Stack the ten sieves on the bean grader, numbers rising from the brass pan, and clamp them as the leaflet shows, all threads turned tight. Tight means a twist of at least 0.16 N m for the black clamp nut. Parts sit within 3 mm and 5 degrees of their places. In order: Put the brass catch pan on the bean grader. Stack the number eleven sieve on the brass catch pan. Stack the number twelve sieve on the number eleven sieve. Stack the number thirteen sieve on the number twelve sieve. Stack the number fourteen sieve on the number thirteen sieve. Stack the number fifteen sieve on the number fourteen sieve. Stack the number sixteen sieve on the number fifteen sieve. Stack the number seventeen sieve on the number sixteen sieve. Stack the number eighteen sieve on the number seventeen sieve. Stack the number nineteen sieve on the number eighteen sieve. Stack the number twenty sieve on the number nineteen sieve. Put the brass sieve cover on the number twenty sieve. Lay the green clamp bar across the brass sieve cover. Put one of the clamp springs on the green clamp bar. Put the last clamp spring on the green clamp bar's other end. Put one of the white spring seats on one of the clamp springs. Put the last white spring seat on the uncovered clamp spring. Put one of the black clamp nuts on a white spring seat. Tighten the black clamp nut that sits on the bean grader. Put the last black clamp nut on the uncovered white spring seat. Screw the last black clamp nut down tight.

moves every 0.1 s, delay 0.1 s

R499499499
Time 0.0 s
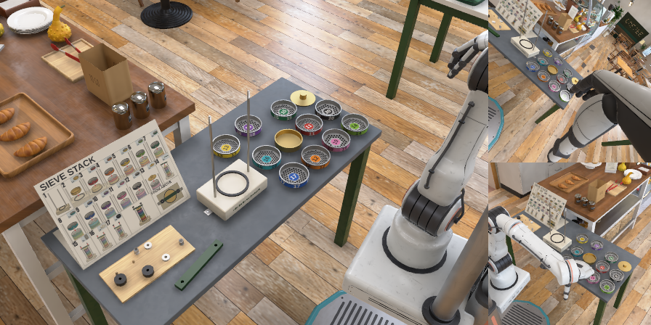C546 R671722542500600500415500553136t521485675i530648677m506649678r482650673l460647646e629654455

hold
Ri501500500m501500500r500485502l500497502
R499500500i503500500m502500500r501441491l502469509
Rm503500500r502416458l509424494
Ri503501500r503428424l511413455
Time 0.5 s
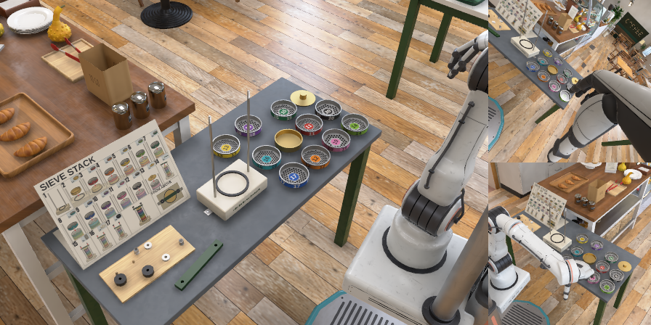C546 R671722542500600500415500553136t521485675i532648677m507649678r483609671l461628653e629654455

Rr501466433l506444432
Rr501494464l502483451
Rr501500491l501501480
Rr501500497l501502494
